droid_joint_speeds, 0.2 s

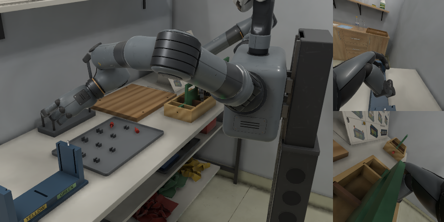R joints 69 119 -99 129 -122 81 -46, 303 -492 51, 1 -5 -100, -17 -98 5, 20, tips 16 28 124, 25 66 124, 6 63 123, -13 40 64. L joints 128 85 -124 115 -125 74 -17, 605 324 273, 76 -6 -64, -7 -100 1, 18, tips 17 -22 108, 26 -70 109, 6 -44 75, -13 -40 67. Torso joints 602. Base. Camera 14 1125 708, 26 -87 -41, -96 -29 1

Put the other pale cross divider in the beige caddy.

[0.02, 0.10, 0.06, 0.06, 0.04, 0.05, -0.07, 0.76, 0.000, 0.000, 0.000, 0.000, 0.000, 0.000, 0.000, 0.006, 0.005, 0.000, 0.000, 0.000, 0.00, 0.01, 0.00, 0.00, 0.00, 0.00, 0.00, 0.81, 0.000, 0.000, 0.000, 0.000, 0.000, 0.000, 0.000, 0.000, 0.000, 0.000, 0.000, 0.000, 0.000, 0.000, 0.000, 0.00]
